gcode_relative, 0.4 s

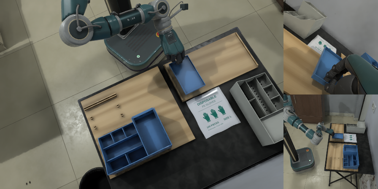R 501 -175 71, 25 -9 -97, 89 -38 26, 0, tips 15 42 124, 24 53 126, 6 54 125, -9 40 59, -21 39 53. Base. Camera 750 -540 1004, -27 15 -95, 74 67 -10

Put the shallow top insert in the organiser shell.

G91 G1 X10.5 Y-68.5 Z45.5 A-1.0 B-5.1 C1.6 S0.6
M100 (ring) -0.4 0.4 -0.9
M100 (little) -0.2 0.9 -1.0
